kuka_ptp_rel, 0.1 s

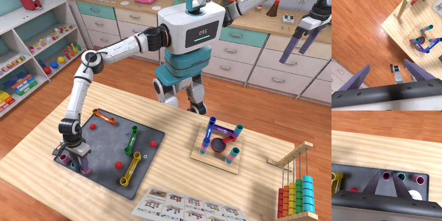R joints 89 90 -116 55 -80 52 20, 318 -802 84, 17 -24 -96, -82 -57 0, 49. L joints 137 33 -121 74 -53 99 -147, 496 245 439, 0 0 -100, 0 -100 0, 128. Torso joints 342. Base. Camera 796 -585 899, -54 30 -78, 50 87 -2

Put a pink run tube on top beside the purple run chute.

R: PTP_REL {A1 -0.17, A2 -0.07, A3 -0.11, A4 -0.08, A5 0.22, A6 -0.21, A7 -0.06}
